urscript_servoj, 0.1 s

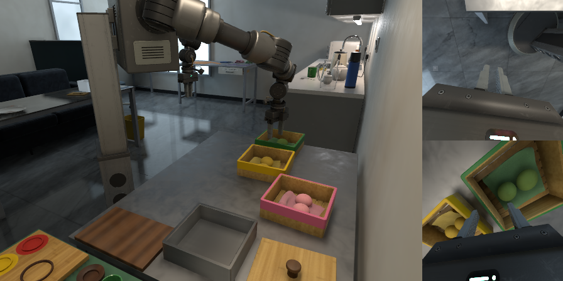R joints 70 11 -96 57 -69 -11 30, 582 -137 108, 2 3 -100, 96 27 3, 64. L joints 86 55 -114 136 -72 -20 105, 329 330 222, -1 0 -100, -90 -44 1, 16. Torso joints 902. Base. Camera -142 -1082 548, 36 85 -38, 92 -40 -1
servoj([1.2136, 0.1905, -1.6700, 1.0000, -1.2048, -0.2000, 0.5167]) # right
rq_move(107) # right
servoj([1.5075, 0.9520, -1.9886, 2.3821, -1.2608, -0.3539, 1.8326]) # left
rq_move(217) # left
set_torso([0.902])
set_base([0.000, 0.000, 0.0000])

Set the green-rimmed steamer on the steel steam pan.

servoj([1.2333, 0.1960, -1.7263, 1.0268, -1.1883, -0.1672, 0.3872]) # right
servoj([1.5088, 0.9524, -1.9883, 2.3831, -1.2616, -0.3527, 1.8334]) # left
set_base([0.000, 0.000, 0.0003])
